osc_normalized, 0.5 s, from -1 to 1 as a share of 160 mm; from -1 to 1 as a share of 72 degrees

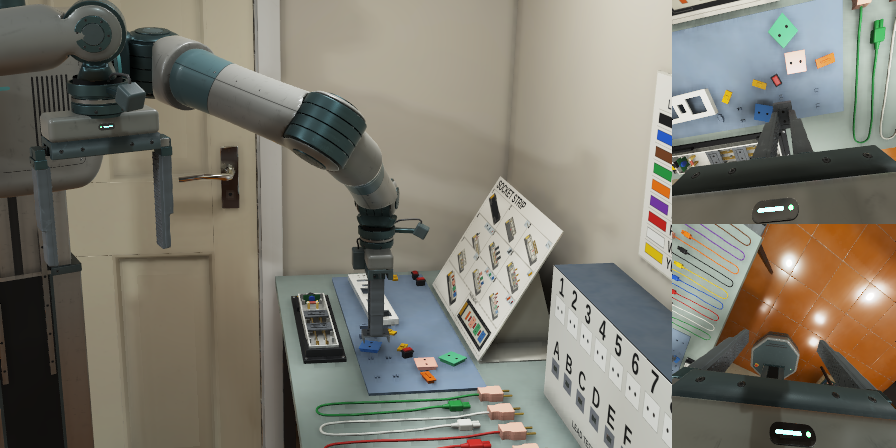R 626 -14 434, 0 0 -100, 0 -100 0, 128. L 292 584 75, 1 0 -100, 91 -42 0, 19. Base. Camera 1716 -318 803, -83 47 -30, 49 87 1

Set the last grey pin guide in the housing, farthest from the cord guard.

[0.000, 0.000, 0.000, 0.000, 0.000, 0.000, -1.00, -0.427, -0.311, -0.060, 0.003, -0.002, 0.019, 0.78, 0.000, 0.000, 0.000]
